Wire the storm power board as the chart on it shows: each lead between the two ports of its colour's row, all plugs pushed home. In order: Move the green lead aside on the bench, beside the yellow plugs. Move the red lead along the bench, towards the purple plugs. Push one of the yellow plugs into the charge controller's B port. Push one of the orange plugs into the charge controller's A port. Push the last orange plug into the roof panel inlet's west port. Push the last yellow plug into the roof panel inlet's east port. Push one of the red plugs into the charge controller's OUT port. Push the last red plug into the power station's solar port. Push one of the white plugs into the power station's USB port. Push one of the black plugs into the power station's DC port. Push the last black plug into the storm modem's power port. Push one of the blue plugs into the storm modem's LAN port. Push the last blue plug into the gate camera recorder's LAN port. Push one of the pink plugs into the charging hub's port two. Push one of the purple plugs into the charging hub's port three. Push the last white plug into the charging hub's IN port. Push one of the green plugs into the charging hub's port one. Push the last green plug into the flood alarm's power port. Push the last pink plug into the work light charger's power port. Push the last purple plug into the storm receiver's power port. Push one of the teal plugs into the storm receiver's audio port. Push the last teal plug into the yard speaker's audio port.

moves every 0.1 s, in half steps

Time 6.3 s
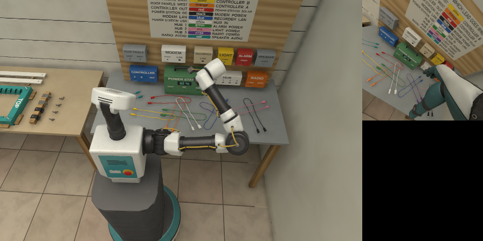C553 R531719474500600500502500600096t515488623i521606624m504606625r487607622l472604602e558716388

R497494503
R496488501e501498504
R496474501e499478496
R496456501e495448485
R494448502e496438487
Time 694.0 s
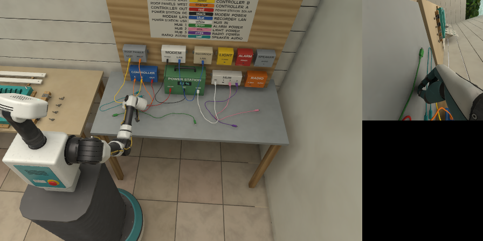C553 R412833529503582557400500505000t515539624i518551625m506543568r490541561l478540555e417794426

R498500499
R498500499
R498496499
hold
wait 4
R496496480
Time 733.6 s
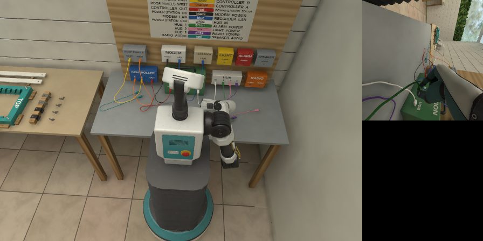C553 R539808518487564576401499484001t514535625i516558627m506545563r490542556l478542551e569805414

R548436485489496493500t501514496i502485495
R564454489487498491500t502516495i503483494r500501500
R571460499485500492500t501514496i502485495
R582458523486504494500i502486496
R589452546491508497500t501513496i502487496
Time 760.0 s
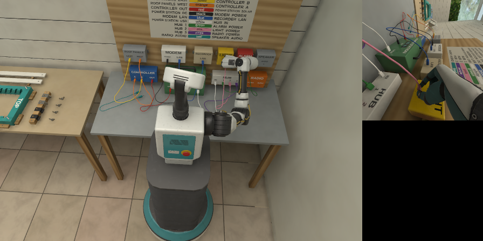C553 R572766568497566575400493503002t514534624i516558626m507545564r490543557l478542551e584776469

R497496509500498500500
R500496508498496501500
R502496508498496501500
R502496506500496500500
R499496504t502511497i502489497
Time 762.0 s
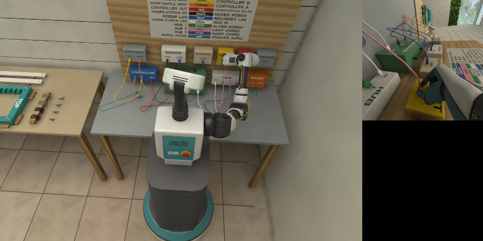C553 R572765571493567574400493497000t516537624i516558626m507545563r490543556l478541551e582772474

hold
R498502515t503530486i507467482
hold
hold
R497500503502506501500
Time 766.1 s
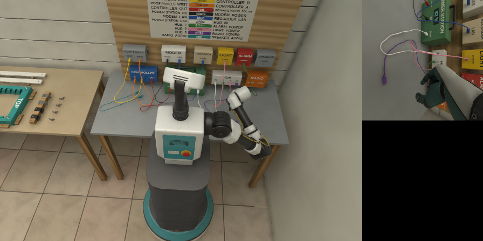C553 R593794512553583519440521577013t515527624i515567625m506544574r490540566l479539560e604782418

hold
hold
hold
hold
R497498503
R495498506
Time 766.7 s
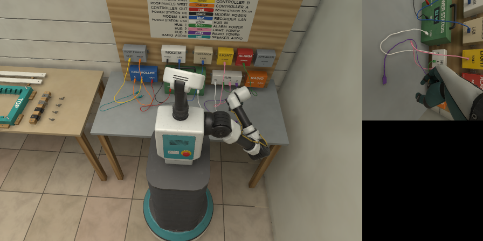C553 R593795512553583518441521578013t515527624i515567625m506544574r490540566l479539560e603784419

hold
hold
hold
B500501500
B497507500
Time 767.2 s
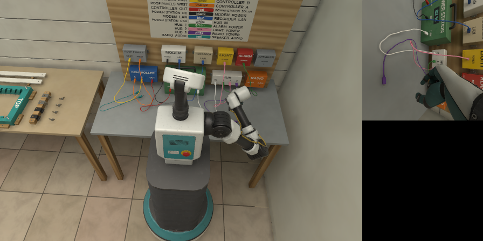C553 R593795512553583518441521578013t515527624i515567625m506544574r490540566l479539560e601785419

B493518500
B488531500
B484541500
B481548499
B480548499
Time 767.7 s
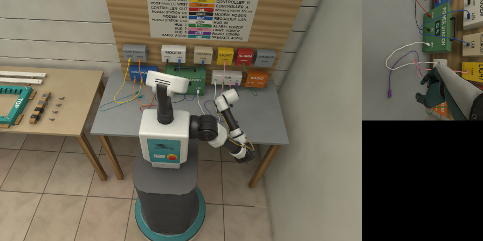C553 R573794506553583518441521578013t515527624i515567625m506544574r490540566l479539560e584786414

B482545499
B486536500
B490526500
hold
hold
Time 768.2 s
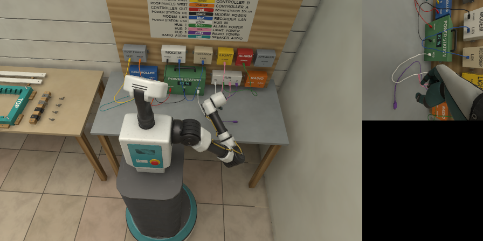C553 R559794501554582518441521578013t515527624i515567625m506544574r490540566l479539560e569784408

hold
hold
hold
hold
hold
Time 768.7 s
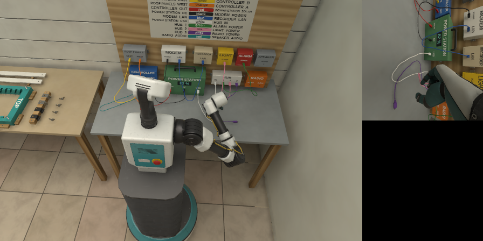C553 R560795501553583518441521578013t515527624i515567625m506544574r490540566l479539560e569785408

hold
hold
R516510505503512501500
R536522508506526505500
R557534509510540505500
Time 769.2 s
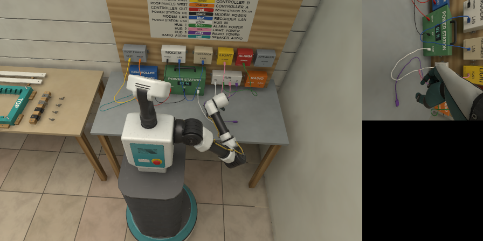C553 R564797502553583515447519583013t515527624i515567625m506544574r490540566l479539560e570784407

R573542511514548506500
R585550509517554507500
R590554508519556509500
R585556505519550507500
R574558502516542505500
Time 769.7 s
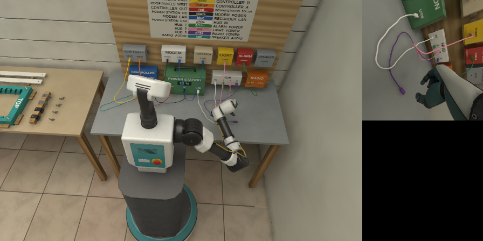C553 R587811503551586503491503600013t515527624i515567625m506544574r490540566l479539560e572782401

R550560499514530504500
R527556498509518501500
R510534497
R502512499
hold
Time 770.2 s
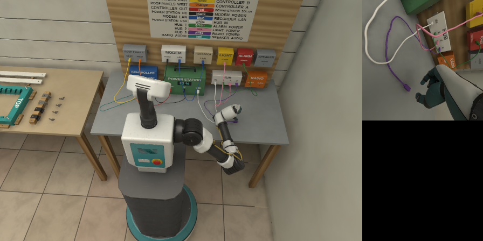C553 R592821503550587501502498600013t515527624i515567625m506544574r490540566l479539560e567786399

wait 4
R498496501
hold
hold
R496504499500498492500
R494512500500498485500
R492516500500496479500
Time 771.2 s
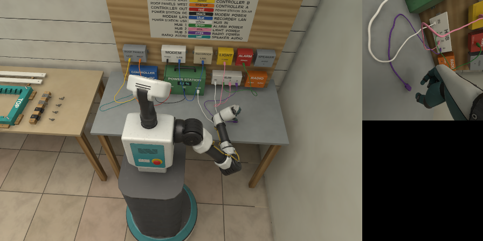C553 R592822503554584502501498600013t515527624i515567625m506544574r490540566l479539560e564789399

R492516500502496479500
R494520500502498479500
R494522500500500479500
R494522500500500479500
R494522500499500477500
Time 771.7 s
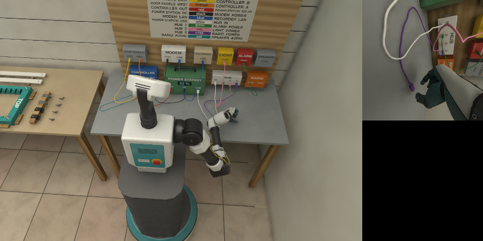C553 R592828503570572503499497600013t515527624i515567625m506544574r490540566l479539560e551798399

R496528499501502477500
R496530501500502479500
R496528501500500487500
R498520501
R497510499
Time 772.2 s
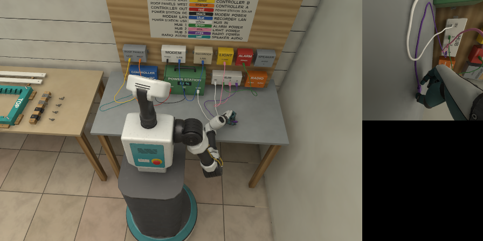C553 R591834503578563503499497600013t514527624i515567625m506544574r490540566l479539560e543802400

hold
hold
Rt502502500i500497499
R500500500t502508499i501491498m500500498r500500498l500501498
Rt503514496i502485496m500500497r500500497l501500497
Rt503516496i502485496m500500497l501500497
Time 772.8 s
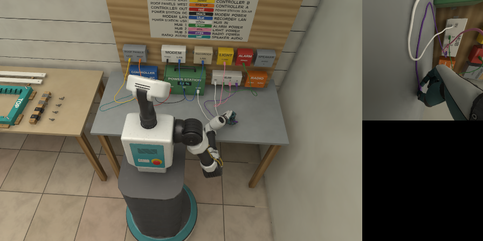C553 R591834503578563503499497600003t514533623i516560624m506544572r490540564l479539558e543802400

Rm500500497r500500497l501501497
Ri502489496m500500497r500500497l501500497
Rt502511497m500500497l500500498
Ri502488496m500500497r500500497l500500498
Rm500500497l500500498
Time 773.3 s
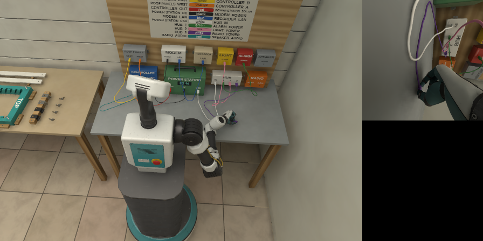C553 R591834503578563503499497600001t514536623i516559624m506544567r491540559l479540554e543802400

hold
Rt502512496m500500497r500501498l500501498
R499492498
R499482498
R504472501t502510497i502490497m500501498r499501499l500501499
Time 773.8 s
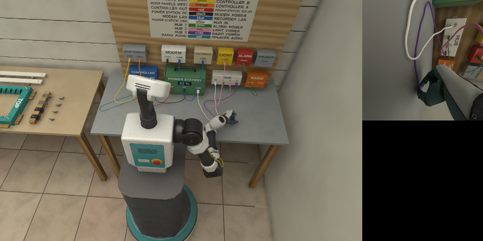C553 R592832503577563503499497600001t514535623i516558624m507544564r491541557l479541551e543802400

R509470501t501505499i501495499
R515466502t501503499i500497499m500501499r499501499
R517464501i500496499r500501499
R513474500t501504499m500500501r500501500
Ri501495499l500500501
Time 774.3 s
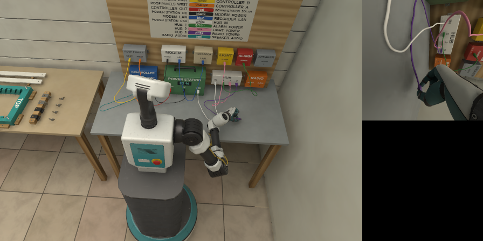C553 R595826503577563503499497600002t515535623i516559624m507545563r490542556l478541551e549799400

hold
hold
R491484497499488498500
R483474493499476498500
R472464490499464498500
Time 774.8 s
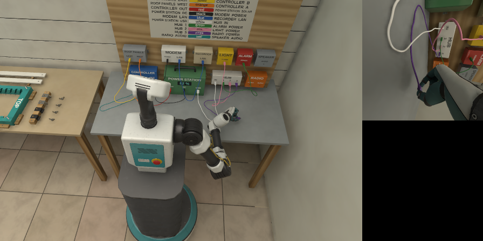C553 R593823503577563511488498599002t515534623i516559625m507545563r490543557l478541552e552797396

R466462492497460499500
R461464495496458499500t500506499i500494498
R460472500496460499500t500508498i501492497
R463480501496466501500t500509498i501490497l501500499
R470486503497472503500t501511496i502489496m500500499r500501499
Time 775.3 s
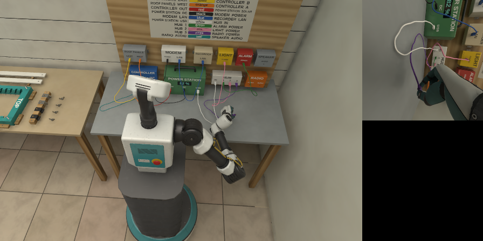C553 R584816502570563533457501590001t514535624i516558625m507545563r490543557l478541551e566785387

R482492503499482503500t501505498i501494498
Rt501504499i501495499
Rm500500501
Rt501505499l500500501
Rt501507499i501494498
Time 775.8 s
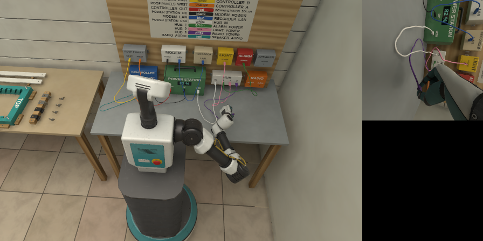C553 R583816503568564537452500588002t514534624i516558625m507545563r490543556l478541551e570781386

B500498500
B501492500
R498498501 B503483500
B505473500
B507464500
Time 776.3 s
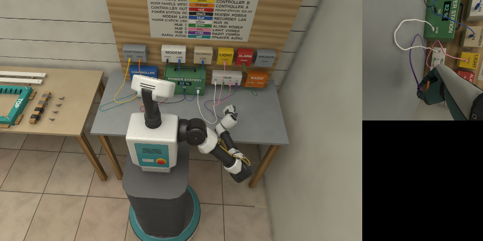C553 R590816504568563537452500588002t514535624i516559625m507545563r490543556l478541551e576780387

B508457500
B509452500
B510448499
B510445499
B510443500
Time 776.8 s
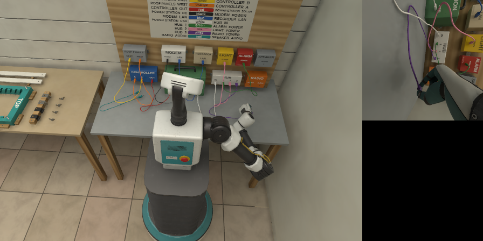C553 R617816507568564537452500588002t514535624i516559625m507545563r490543556l478541551e601781390

B510444500
B510447500
B510450500
B508456500
B507463500
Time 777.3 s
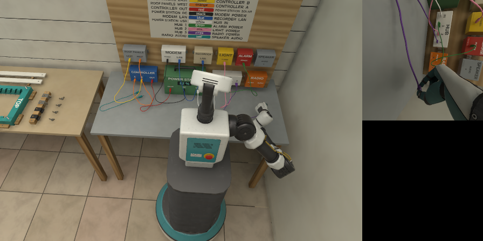C553 R641816510568564537452500588002t514535624i516559625m507545563r490543556l478541551e627781393

B505472500
B504481500
B502490500
hold
hold
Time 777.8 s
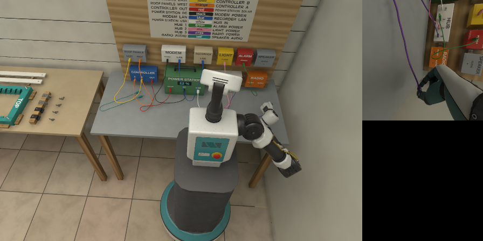C553 R649816511568564537452500588002t514535624i516559625m507545563r490543556l478541551e636781394

hold
hold
hold
hold
hold
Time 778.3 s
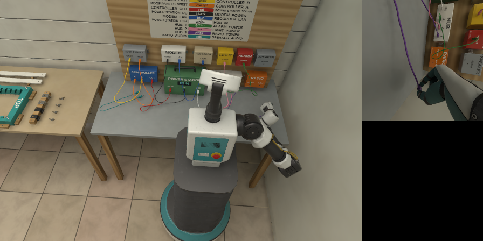C553 R650816511568564537452500588002t514535624i516559625m507545563r490543556l478541551e636781394

hold
hold
hold
R500502513500486500500
R501506525497472499500
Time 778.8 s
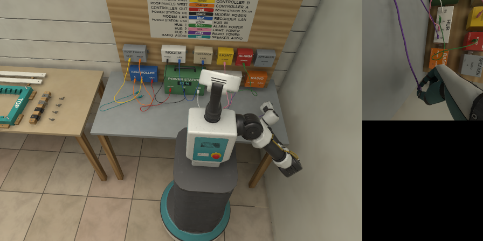C553 R649816513566564541447500585002t514535624i516559625m507545563r490543556l478541551e637780395

R503508537497460499500
R502508541500456500500t501509497i501491497
R505506542501458502500t501511496i501489496m500500499
R506504538500462500500t502513496i502487496
R503504537500466500500t502514495i503485494l500500499
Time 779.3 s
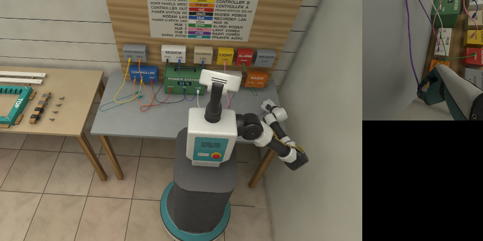C553 R650819523549564560422502562001t514535624i516558625m507545563r490543556l478541551e644774401

R502506535500470500500t502516495i503484494
R504506541498472501500t502517494i502483493
R504506547498470501500
R502506560498468501500
R499508571500466500500
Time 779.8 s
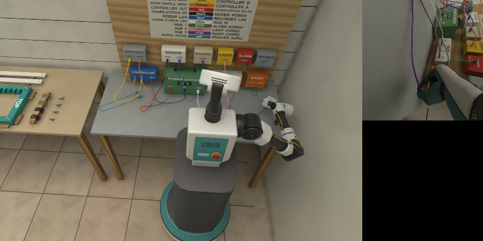C553 R651821534534564569410502543001t514535624i516558625m507545563r490543556l478541551e643776414

R495508583500468500500
R487508586500470500500
R471506582500472500500
R457504572500472500500
R449500551500476500500
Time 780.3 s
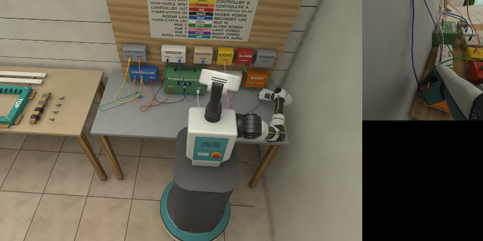C553 R645824556512564576401501515001t514535624i516558625m507545563r490543556l478541551e630782444

R445494532500482500500
R445490517500486500500t502514495i502486495
R443486512500488500500t502509497i501492497
R444480507500490500500t502507498i501493498
R447470506500492500500
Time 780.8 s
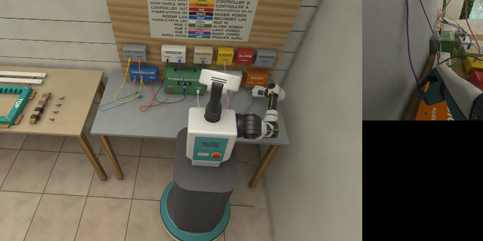C553 R631821561503564577400500504001t514535624i516558625m507545563r490543556l478541551e624784451

R456460505
R466454506
R480466504
hold
hold
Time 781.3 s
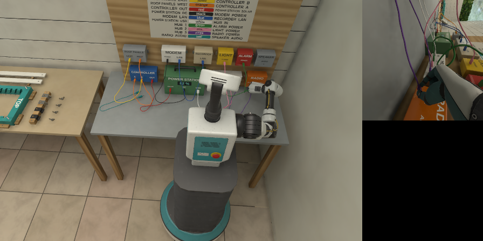C553 R625815562502564577400501503001t515535624i516558625m507545563r490543556l478541551e622785452

hold
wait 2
R499494496
R498494494
hold
hold
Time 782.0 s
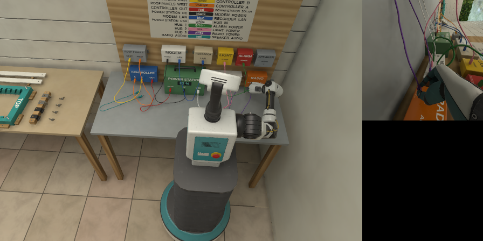C553 R625815561502564577400500503001t515535624i516558625m507545563r490543556l478541551e622785451

hold
R497494505496502499500
R495492512494504500500
R494492514494504500500
R497496509
R499496504
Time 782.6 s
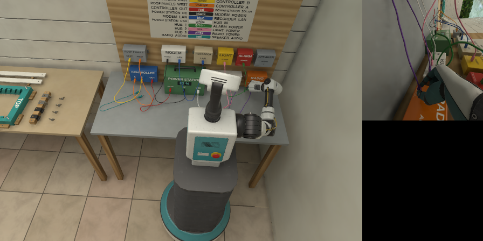C553 R625814564504567574400501505001t515535624i516558625m507545563r490543556l478541551e620784455

R499496503
hold
hold
hold
R499496498499498509500
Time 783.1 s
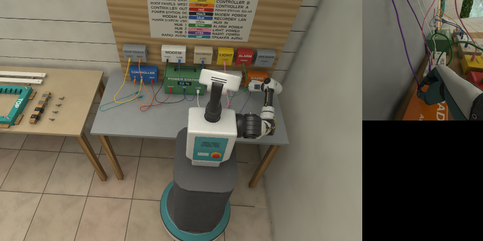C553 R625814565504567574400500505001t515535624i516558625m507545563r490543556l478541551e620784456

R501496497499496517500
R504494501500496515500
R501496504
R498494507
R495496506
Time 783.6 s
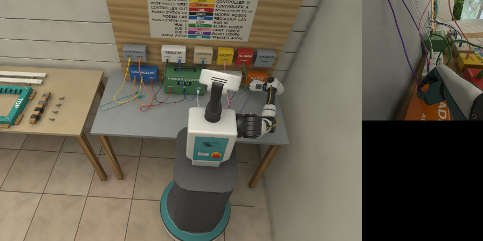C553 R625814565497567574400492503001t515535624i516558625m507545563r490543556l478541551e621781458

R498494507500498500500
R500496508498496501500
R501496510m500500501r500500501l501500501
R499496511499496498500t500510497i501490497
Rt500511496i502489496
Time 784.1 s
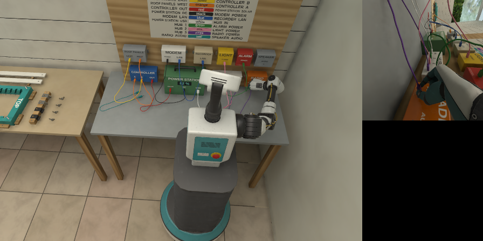C553 R626814567495568573400492500001t516535624i516559625m507545563r490543557l478541551e620778462

Rt500513496i502487496r500500499
Rt500514496i502485495m500500499
Rt501516495i503484494
Rt500516495l500500499
R498498501500502500500t500515495
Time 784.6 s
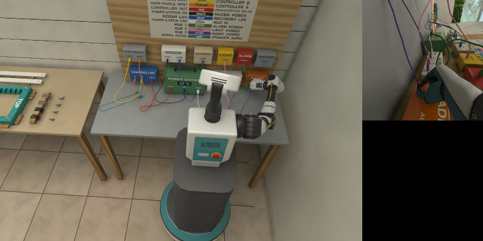C553 R626814567494568573400493499000t517536624i517559625m507545562r490543556l478541551e620778463

R496498495502506499500
R494498487502506499500
R495498483t500514495i502485495
R497496482t500510497i501490497
Rt500506498i500493498
